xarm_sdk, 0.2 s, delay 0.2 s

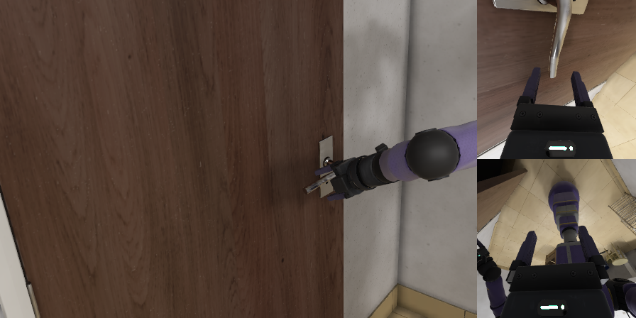R 343 59 1184, 0 0 -100, 0 -100 0, 68. L 216 476 1033, 64 54 -54, -43 -34 -84, 50. Camera -1052 761 1861, 86 -7 -50, -12 -99 -7
right.set_servo_cartesian([343.5, 59.2, 1183.6, 179.9, 0.1, 0.0])
right.set_gripper_position(850)
left.set_servo_cartesian([216.1, 476.1, 1033.1, -123.0, 0.6, -50.6])
left.set_gripper_position(625)

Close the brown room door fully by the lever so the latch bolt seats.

right.set_servo_cartesian([343.6, 59.1, 1183.6, 179.9, 0.0, 0.0])
left.set_servo_cartesian([220.7, 480.8, 1030.7, -120.3, 2.1, -52.6])
